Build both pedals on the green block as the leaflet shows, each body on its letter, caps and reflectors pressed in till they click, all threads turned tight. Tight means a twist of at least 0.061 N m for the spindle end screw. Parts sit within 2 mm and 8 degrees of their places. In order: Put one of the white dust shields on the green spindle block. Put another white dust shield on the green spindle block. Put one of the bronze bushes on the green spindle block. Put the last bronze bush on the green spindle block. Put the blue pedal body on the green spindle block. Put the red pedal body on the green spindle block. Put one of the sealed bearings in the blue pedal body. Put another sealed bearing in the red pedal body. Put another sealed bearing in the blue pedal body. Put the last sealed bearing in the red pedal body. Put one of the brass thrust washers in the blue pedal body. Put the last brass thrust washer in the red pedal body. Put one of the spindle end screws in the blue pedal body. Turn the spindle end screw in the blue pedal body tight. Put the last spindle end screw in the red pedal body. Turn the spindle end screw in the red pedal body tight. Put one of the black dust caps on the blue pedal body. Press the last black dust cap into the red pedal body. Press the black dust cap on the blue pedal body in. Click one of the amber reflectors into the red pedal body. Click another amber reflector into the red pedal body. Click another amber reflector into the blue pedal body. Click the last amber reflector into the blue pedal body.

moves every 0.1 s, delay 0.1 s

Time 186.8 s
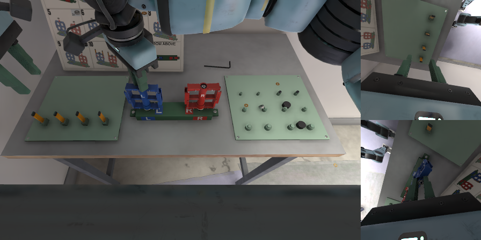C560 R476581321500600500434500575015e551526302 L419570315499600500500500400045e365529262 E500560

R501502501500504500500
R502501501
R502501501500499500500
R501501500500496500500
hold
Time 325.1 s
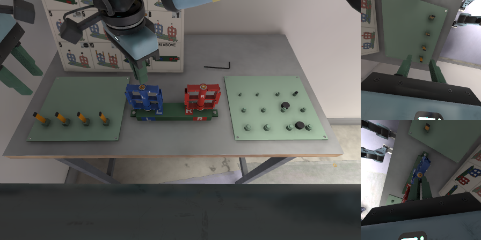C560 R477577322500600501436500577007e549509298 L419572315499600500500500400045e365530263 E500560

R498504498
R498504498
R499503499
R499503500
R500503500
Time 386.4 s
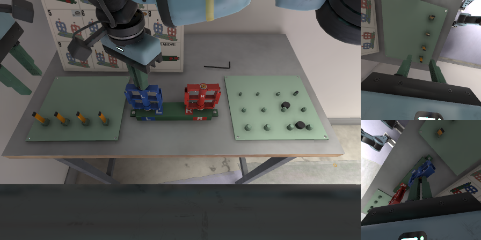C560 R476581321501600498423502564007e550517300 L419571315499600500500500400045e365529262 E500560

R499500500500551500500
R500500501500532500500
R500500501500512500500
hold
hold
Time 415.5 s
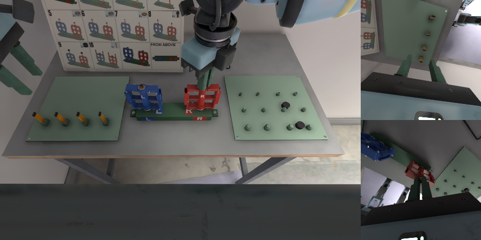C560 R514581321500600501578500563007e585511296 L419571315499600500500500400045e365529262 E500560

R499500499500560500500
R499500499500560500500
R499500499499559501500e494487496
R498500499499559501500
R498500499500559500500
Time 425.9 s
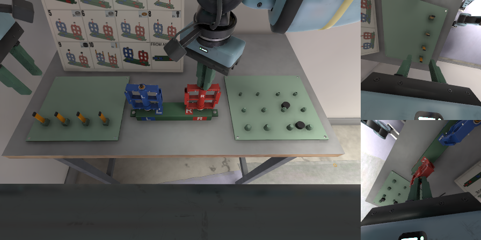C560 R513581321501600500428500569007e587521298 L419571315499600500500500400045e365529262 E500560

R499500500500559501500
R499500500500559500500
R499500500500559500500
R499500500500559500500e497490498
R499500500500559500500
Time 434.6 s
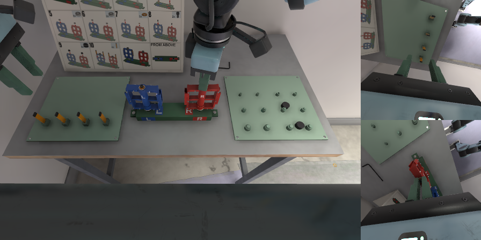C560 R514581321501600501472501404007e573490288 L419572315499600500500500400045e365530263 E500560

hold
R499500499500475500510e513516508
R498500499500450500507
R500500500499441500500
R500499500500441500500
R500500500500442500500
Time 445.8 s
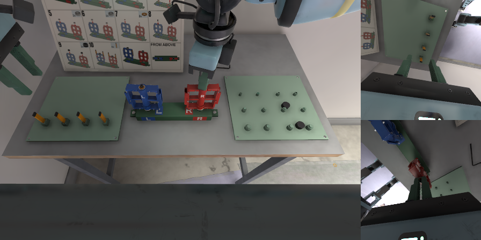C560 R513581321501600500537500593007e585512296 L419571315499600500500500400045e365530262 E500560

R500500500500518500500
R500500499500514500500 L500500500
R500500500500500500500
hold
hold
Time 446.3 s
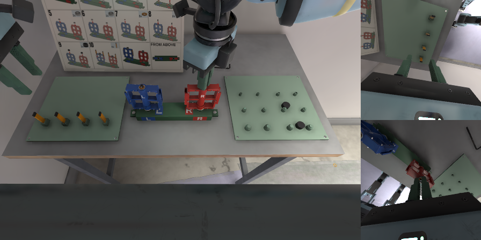C560 R514581321501600500557500582006e585511296 L419571315499600500500500400045e365529262 E500560

hold
hold
R500500500500500500512
hold
hold
hold
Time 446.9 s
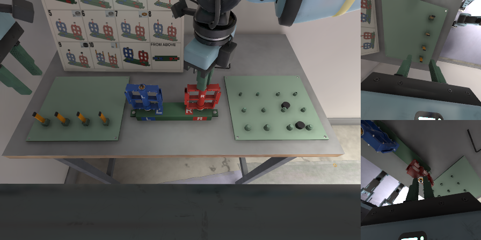C560 R514581321501600500556500583018e585511296 L419571315499600500500500400045e365529262 E500560

hold
R500498500500489500500
R500495500500471500500
R500494500500460500500
R500493500500457500500e502502500
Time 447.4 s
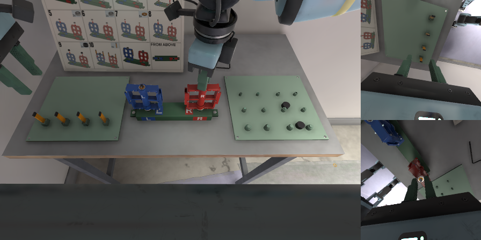C560 R513579321501600500530500595018e586512296 L419571315499600500500500400045e365529262 E500560

R500493500500457500500
R500493500500457500500
R500494500500458500500
R500493500500458500500
R500495500500468500500e500500500
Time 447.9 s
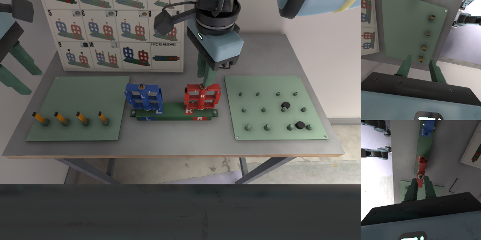C560 R513575321500600500453500588018e587514297 L419571315499600500500500400045e365529262 E500560

R500498500500485500500
hold
hold
R501501500499500500516
R507502500
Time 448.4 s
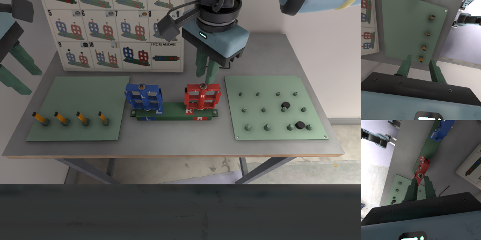C560 R513575321500600500435500576018e587514297 L419571315499600500500500400045e365529262 E500560

R515503501
R527504502500499500500
R537506503500497500500
R543509503500497500500
R544512504500497499500
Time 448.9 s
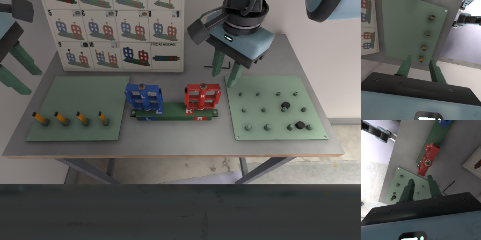C560 R527577322500600500433500574034e596517294 L419571315500600500500500400045e365529262 E500560

R543515504500497499500e532507483
R542518503500497500500
R541520503500497500500
R541523503500497500500
R541523503500497500500
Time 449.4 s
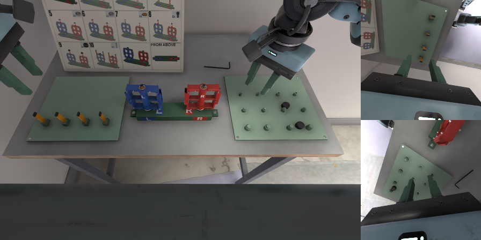C560 R550587324500600500429500570034e614523285 L419571315500600500500500400045e365530262 E500560

R541522503500497500500
R540522503500497500500e521509481
R540522503500497499500
R537520503500497499500
R532519503500498500500
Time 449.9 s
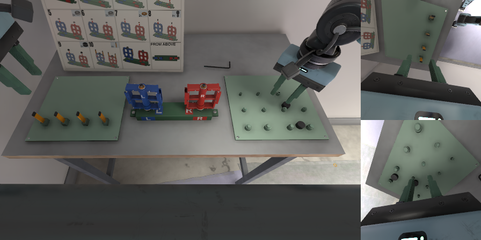C560 R572598325501600499425501566034e626529274 L419571315499600500500500400045e365529262 E500560

R522516502
R512513501500499500500
R505508500
R501505500
R500502500
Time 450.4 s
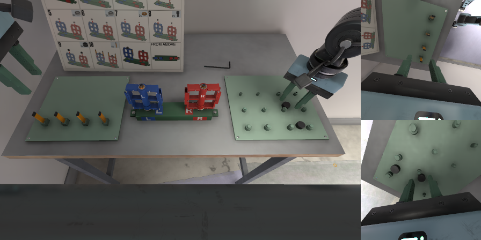C560 R580605326500600499423501564034e630533269 L419571315499600500500500400045e365529262 E500560

hold
hold
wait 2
R499502500
R499503500
R499505501501500500500
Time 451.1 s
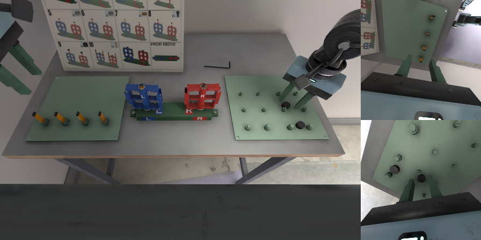C560 R580606326500600499423501564034e630534269 L419571315499600500500500400045e365529262 E500560

R499506501
R499506500
R500505500
R500503500
R500502500
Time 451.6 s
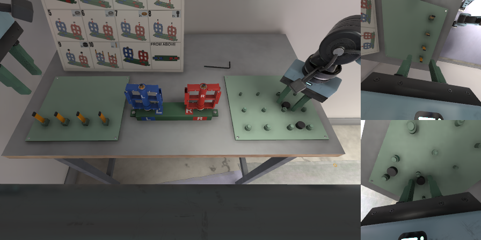C560 R580609326500600500423500564034e630535270 L419571315499600500500500400045e365529262 E500560

hold
hold
R500500500500500500466
hold
hold
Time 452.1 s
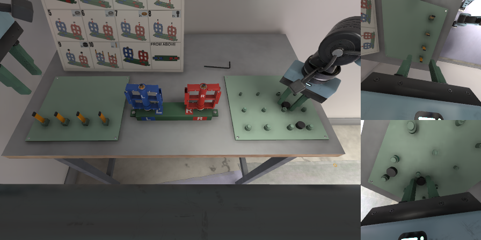C560 R580609326500600500423500564021e630535270 L419571315499600500500500400045e365529262 E500560

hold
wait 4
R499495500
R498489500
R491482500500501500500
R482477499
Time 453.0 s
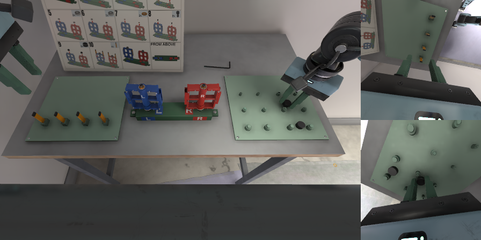C560 R579606326500600500423500564021e630534270 L419571315499600500500500400045e365529262 E500560

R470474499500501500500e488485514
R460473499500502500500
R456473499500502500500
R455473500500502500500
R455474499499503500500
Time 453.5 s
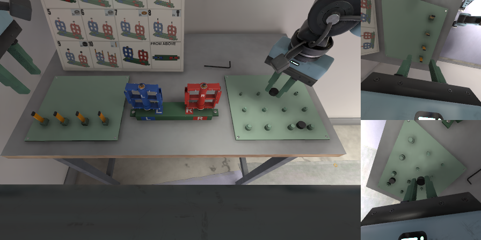C560 R560591325500600501426500567021e622527277 L419570315499600500500500400045e365529262 E500560

R455474499499503500500
R454475499500502500500e469483520
R454477499500502500500e468482518
R453480500500503501500e465486518
R452486499e462491518
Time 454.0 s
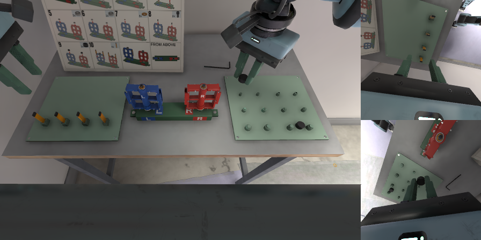C560 R535579325501600500429500570021e606519289 L419571315499600500500500400045e365529263 E500560

R449489499500502500500e457490517
R448492499500503500500
R448493500
R449493499501502501500
R449493499501503501500
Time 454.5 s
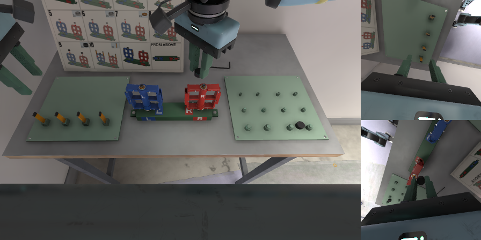C560 R507574325501600500432501573021e582515298 L419571315499600500500500400045e365530263 E500560

R449494499500503500500
R452495499500502500500
R458497499e460496498
R471501498500501501500e472498498
R483503498e484501499
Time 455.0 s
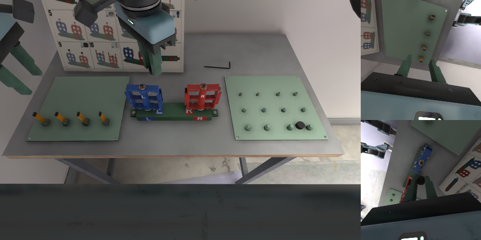C560 R482571324501600500435501576021e557514300 L419571315499600500500500400045e365529262 E500560

R492504498e493502500
R497504499e496503501
R499503499
hold
hold
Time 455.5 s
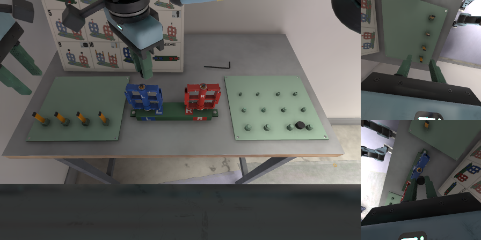C560 R479573323500600500436500577021e553515300 L419571315499600500500500400045e365529262 E500560

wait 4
R500501500
hold
R499502499
R498504498
R498505498
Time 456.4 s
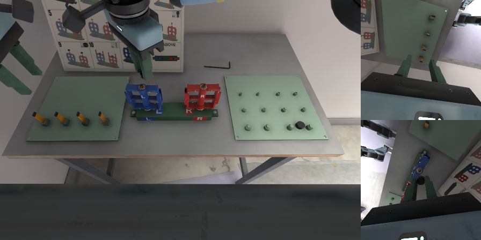C560 R479573323500600500436500577021e553515300 L419571315499600500500500400045e365529262 E500560

R498504498
R497504497
R497505497
R498505498
R498505498
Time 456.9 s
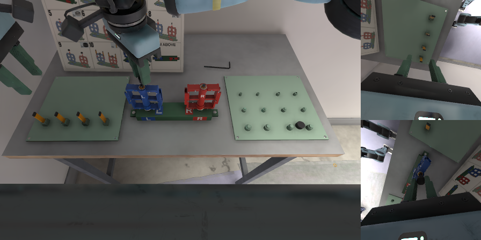C560 R477576322500600500436500576021e552516300 L419571315499600500500500400045e365529262 E500560

R498504498
R498504498
R499504499
R499505499
R499505500
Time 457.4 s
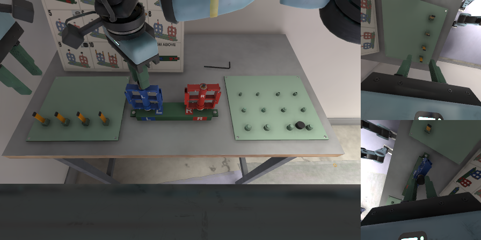C560 R477578321500600500436500577021e551517300 L419571315499600500500500400045e365529262 E500560

R500504500
R500504500
R500505500
R500506500
R500508500
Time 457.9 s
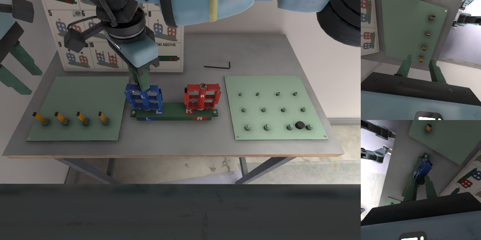C560 R476580321500600500436500577021e551518301 L419571315499600500500500400045e365530263 E500560

R500508500500500499500
R500509500
hold
hold
hold
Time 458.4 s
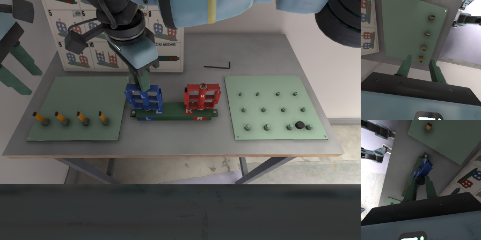C560 R476580321500600501436500577021e551518301 L419571315499600500500500400045e365530263 E500560

R500500501500500500500
hold
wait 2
R500500500
hold
hold
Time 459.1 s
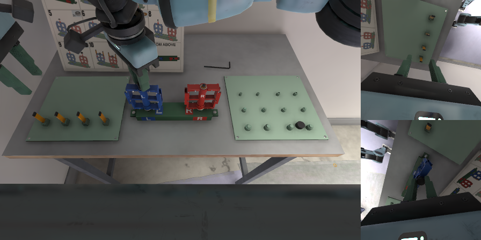C560 R476580321500600501436500577021e551518300 L419571315499600500500500400045e365529262 E500560

hold
hold
R500500500500500500511
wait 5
R503496499
R507488499499501500500
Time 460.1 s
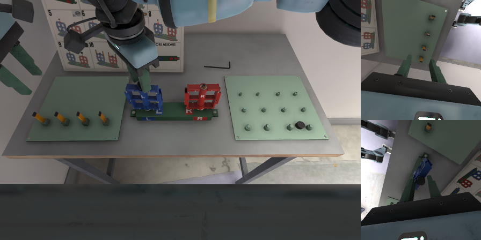C560 R476580321500600501436500577032e551518301 L419571315499600500500500400045e365529262 E500560

R516486498500504500503
R529491497500506500500
R541497496500508500500
R549501495500509500500
R552503495500510500500
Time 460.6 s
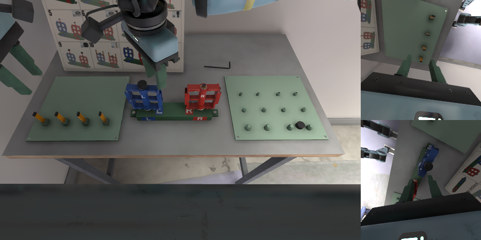C560 R488575319500600500442500582035e563515300 L419571315500600500500500400045e365529262 E500560

R552503494500510500500e550497491
R552503494499510500500e549495487
R552503494499510499500
R552504494500511499500
R551507494500511500500
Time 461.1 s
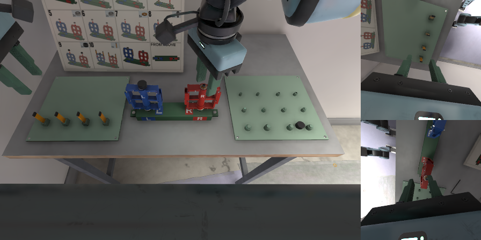C560 R517577316500600500459499591035e591513295 L419571315500600500500500400045e365529262 E500560

R550510495500510500500
R549515495499510499500
R548519495499510499500e539510475
R548521495500510500500e536512473
R547521495500510500500e535513471
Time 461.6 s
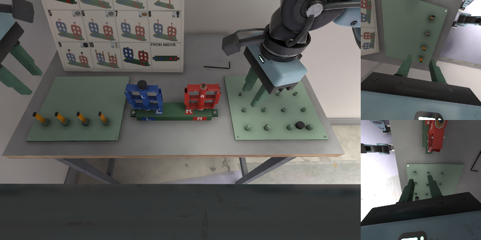C560 R544584313500600500477500597035e614518283 L419571315500600500500500400045e365530262 E500560

R547522495500510500500
R547522495500510499500
R548522495500511499500
R546522495500510500500
R542521496500509500500
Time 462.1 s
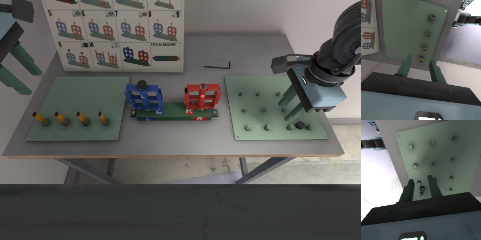C560 R570596311500600500497500600035e632527266 L419571315500600500500500400045e365529262 E500560

R534519496500507500500
R523515498500505499500
R512511499500503499500e503501495
R504507500
R501504500
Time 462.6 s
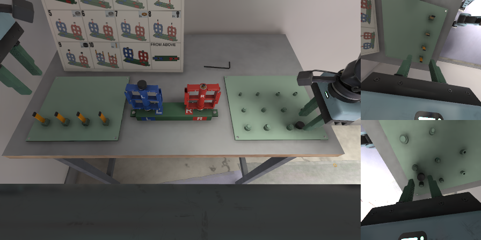C560 R585605309500600500508500600035e638533255 L419571315499600500500500400045e365529262 E500560

R500502500
hold
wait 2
R500501500
hold
R500500500
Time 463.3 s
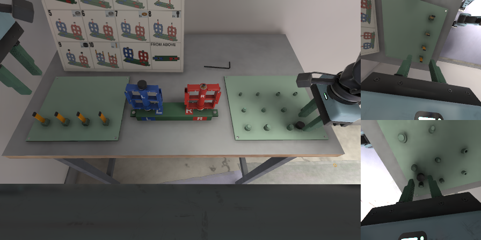C560 R586606309501600500508500600035e638533255 L419571315499600500500500400045e365529262 E500560

hold
R500500500
R499502500
R498504500
R498506501500500501500
R498506501
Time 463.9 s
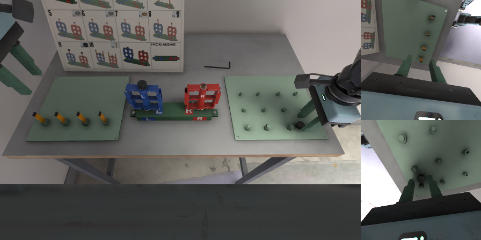C560 R585607309500600500508500600035e638533256 L419571315499600500500500400045e365529262 E500560

R499505501
R500504500
R500503500
hold
hold
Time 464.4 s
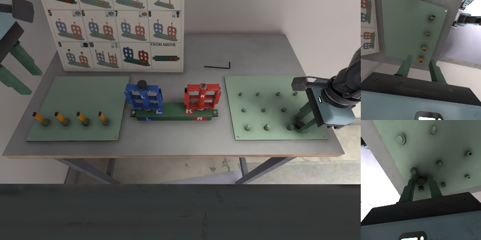C560 R585609309500600500508500600035e638534256 L419571315499600500500500400045e365529262 E500560

R500500500500500500465
hold
hold
hold
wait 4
R500495500
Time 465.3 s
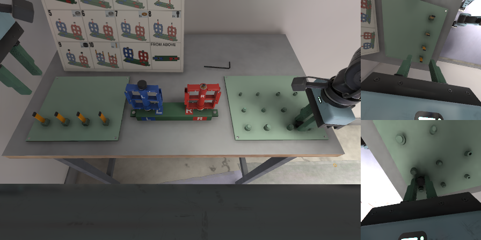C560 R585609309500600500508500600021e638534256 L419571315499600500500500400045e365529262 E500560

R498490500
R492484502500498500500
R484479503500494500500
R474476506499491500500
R465477508499488500500e483485527
